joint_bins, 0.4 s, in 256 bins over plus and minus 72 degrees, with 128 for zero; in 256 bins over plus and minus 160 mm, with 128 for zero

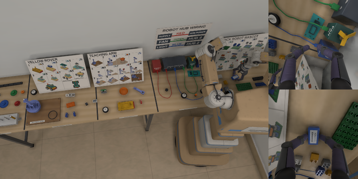R joints 93 1 -127 74 -54 11 -40, 422 -121 22, 0 0 -100, -90 -44 0, 31, tips 0 -24 146, 0 24 146. L joints 103 11 -119 72 -68 19 5, 471 190 126, 0 0 -100, 83 55 0, 20, tips 0 19 146, 0 -18 146. Torso joints 530. Base. Camera -394 729 1437, 42 1 -91, 4 -100 1

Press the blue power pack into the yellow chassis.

128 128 128 128 128 128 128 22 128 148 118 128 100 112 128 128 128 128 128 128 128 40 128 128 128 128 128 128 128 128 128 128
